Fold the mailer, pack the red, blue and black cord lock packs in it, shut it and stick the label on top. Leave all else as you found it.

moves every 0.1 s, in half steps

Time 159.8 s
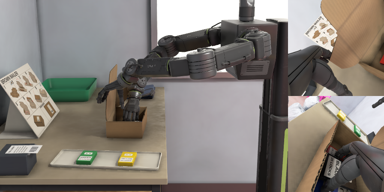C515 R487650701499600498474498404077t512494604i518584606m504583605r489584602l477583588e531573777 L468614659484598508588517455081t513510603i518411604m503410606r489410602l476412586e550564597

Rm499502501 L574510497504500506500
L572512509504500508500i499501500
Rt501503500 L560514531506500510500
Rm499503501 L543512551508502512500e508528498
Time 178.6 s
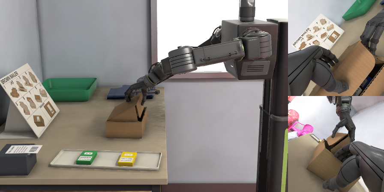C515 R493642739487578438486437424062t512502605i518576605m503577605r489578602l477577591e562593806 L489625708479597508591522464052t513494604i518430605m503430605r490430602l477428592e535566625

Lt498492500
Ri500499500
Lt498492500
Rm500474496
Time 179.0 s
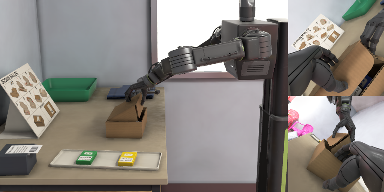C515 R493642739487578438486437424062t512502605i518576605m503577605r489578602l477577591e562593806 L489625709479597508591522464050t513492604i518430605m503430605r490430602l477428592e535566625

Lt499492500
hold
L496502500i499501500
hold
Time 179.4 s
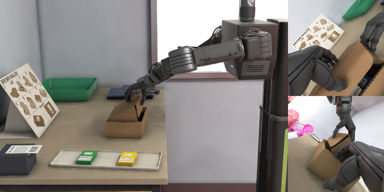C515 R493642739487578438486437424062t512502605i518576605m503577605r489578602l477577591e562593806 L489625708479597508591522464048t513491605i518430605m503430605r490430602l477428592e535566625

hold
L498504500502500502500
L502512498504500508500i500502500
L506524496506500516500t500494500i500501500
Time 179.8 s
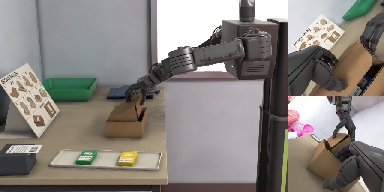C515 R493642739487578438486437424062t512502605i518576605m503577605r489578602l477577591e562593806 L489625709478597509590524464048t512491604i517430605m503430605r490430602l477428592e536566625

L510532496508500522500i500501501
Rm501474496 L512534494510500522500t500497500i500499501m500498500r500498500l500498500
L516530490508500518500
L520524484506498512500t500499500i501498500m500497500r500497500l500498500
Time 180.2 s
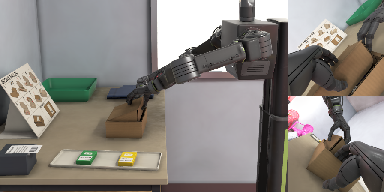C515 R493642739487578438486437424062t512502605i518576605m503577605r489578602l477577591e562593806 L491630708467593513587536465050t513491605i517428606m503429605r490429602l477426592e538574623

L522518478504498510500t499500500i500498499m500497500r500497500l500498500
R504514500510502496500i500499501 L522516476t498502500i500498499m500497500r500497500l500498500
R508490508516504492500e510482520 L526516482498500494500t497504500i500498500m500497500r500497500l500498499e504498486
R512462518526508490500e522460538 L528516488492500480500t500505500
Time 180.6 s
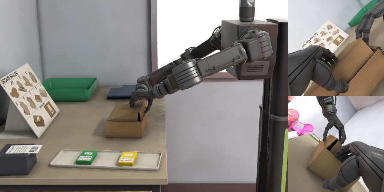C515 R493642740487579440484439422062t512502605i518576606m503576606r489578602l477577591e563592807 L494633705463592515586539467057t512493605i518423605m503423605r490425602l477424591e540577619

R520444534532514488500e531436554 L528518494490500474500t501506500i500499501m500499501r500497500l499497499
R525432544534520490500i500501499m500507501e535420558 L528518496490500476500t501505500m500499500r500497500l499495498
R533438550534522490500m499521503 L526522496492502480500t500504500i499500500m501499500r500497500
R537444552534524490500m499520503 L520526494494502486500
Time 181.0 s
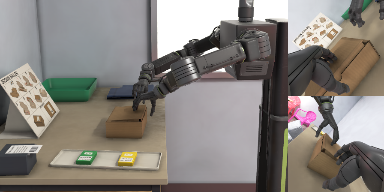C515 R496633747487590458473456414055t512502605i518576605m504564604r489578602l477577591e569580816 L499636704476597510590525465066t513499605i518420606m503419605r490422602l477423591e539574620

R547452553530526488500m500513501 L512522494496500490500m501502500
R559458553524526488500 L506508496i500501500
R571462553522526486500 L500476496500498502500m500503500
R575464553520528486500m500501500 L496448492502496508500m500504501
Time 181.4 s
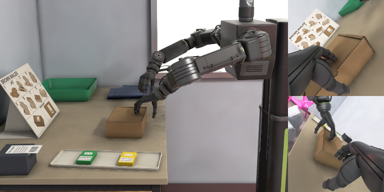C515 R506625757488596475457473414062t512502605i518577605m504576605r489578602l477577591e580567824 L500638704480598508591521464067t512500605i517421605m504420605r490421602l477423591e539575620

R577466553520528486500 L494428480506492518500m499502500e502472476
R577466553520528486500 L492430464508486524500t500498500i500502500m499503500r500502500l499503501
R575466553522526486500 L483448436508484522500t500493500i500508500m500508500r500508500l499508501
R571468551520526486500 L473468410506482518500t500489500i500512500m500512500r500511500l500512500
